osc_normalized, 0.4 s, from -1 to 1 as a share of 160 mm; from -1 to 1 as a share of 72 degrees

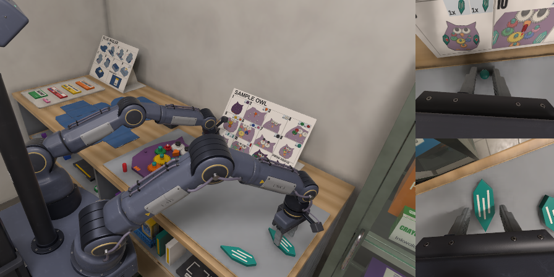R 498 -521 49, 0 1 -100, -97 24 0, 55. L 726 -52 27, 40 -7 -91, -18 -98 0, 29. Base. Camera -141 -694 799, 65 53 -55, 67 -74 7

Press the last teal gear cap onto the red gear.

[0.000, 0.000, 0.000, 0.000, 0.000, 0.000, 0.00, 0.000, 0.001, 0.009, 0.000, 0.000, 0.000, 1.00, 0.000, 0.000, 0.000]
